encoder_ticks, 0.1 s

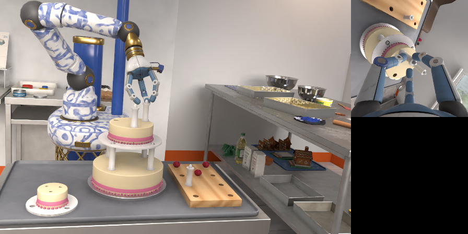R joints 40 49 107 122 101 -62 -86, 457 262 274, 51 29 -81, 86 -6 51, 28, tips 0 -15 146, 14 8 147, -31 18 147. Torso joints 575. Base. Camera 1620 207 480, -97 12 -21, 11 99 9
2503,2603,3263,3431,3193,1342,1068,28,0,-15,146,14,8,147,-31,18,147,575,0,0,2048

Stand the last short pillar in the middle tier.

2492,2582,3304,3370,3252,1297,1019,28,0,-15,146,14,8,147,-30,18,147,575,0,0,2048
